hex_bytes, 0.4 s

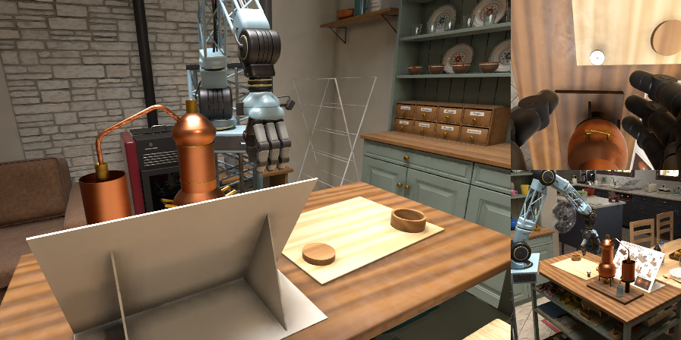R 11 208 805, 0 100 0, 44 0 -90, 76, tips 0 -55 176, 30 45 178, 0 45 178, -30 45 178. Camera 436, -1 28 96, 100 3 0

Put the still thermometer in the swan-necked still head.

8AB7F0CA27F57F98EFA3F8008648018007CF8008007DA8008007DA800
